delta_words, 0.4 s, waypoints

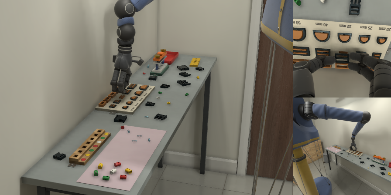R -103 677 1905, -8 100 4, -28 1 -96, 34, tips 0 -30 159, 15 27 160, -15 27 160. Base. Camera 722, 0 35 94, 100 -1 0

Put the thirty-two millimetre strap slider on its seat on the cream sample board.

R left 1 down 6 tipleft 1 close 15t500507497i500494498m500494498 B500500500
